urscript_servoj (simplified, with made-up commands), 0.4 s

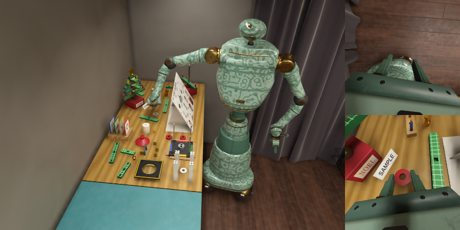R joints 8 78 -65 67 -132 79 133, 56 -694 836, -63 -30 -71, -42 91 -1, 41. L joints -6 36 -73 66 13 -46 -2, 26 338 581, -4 19 -98, 100 2 -4, 54. Torso joints 437. Base. Camera 1727 -23 1954, -79 -24 -56, -29 96 0
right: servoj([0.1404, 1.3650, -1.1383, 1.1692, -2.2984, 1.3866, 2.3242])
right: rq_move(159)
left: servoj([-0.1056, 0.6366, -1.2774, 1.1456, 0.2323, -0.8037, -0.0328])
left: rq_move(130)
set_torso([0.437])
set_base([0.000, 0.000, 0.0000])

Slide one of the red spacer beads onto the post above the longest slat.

right: servoj([0.1198, 1.6750, -1.1220, 1.4836, -2.1682, 1.4416, 2.3379])
right: rq_move(182)
set_base([0.000, 0.000, 0.0006])
